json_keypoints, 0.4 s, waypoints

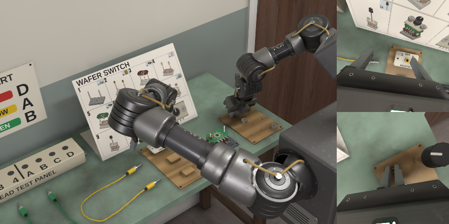R 633 -154 23, 44 -11 -89, -24 -97 0, 11. L 661 228 76, 46 0 -89, 0 -100 0, 100. Base. Camera -419 842 1120, 67 -44 -60, -58 -81 -6
{"right": {"points": [579.7, -141.1, 129.9, 636.7, -139.2, 23.2, 629.3, -169.1, 23.2]}, "left": {"points": [605.6, 228.4, 182.0, 661.2, 168.2, 75.8, 660.7, 288.3, 75.4]}, "base": [0.0, 0.0, 0.000]}

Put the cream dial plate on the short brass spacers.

{"right": {"points": [556.2, -116.0, 180.9, 612.1, -106.0, 74.3, 610.0, -133.9, 74.2]}, "left": {"points": [605.5, 189.3, 164.7, 661.0, 129.2, 58.3, 660.4, 249.4, 58.0]}, "base": [-0.1, 0.0, 0.000]}
